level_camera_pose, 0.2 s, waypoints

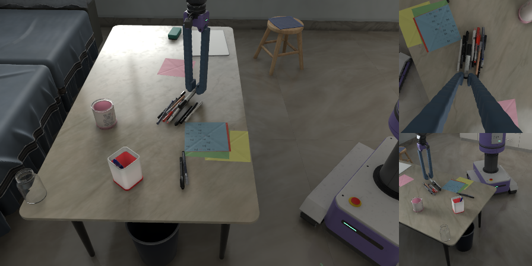R -8 725 1072, 0 100 1, -89 -1 45, 15. Camera 1264, 1 68 74, 100 -1 0
R498681518500600501411499545015

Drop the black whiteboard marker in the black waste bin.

R506679515499600501409499542009
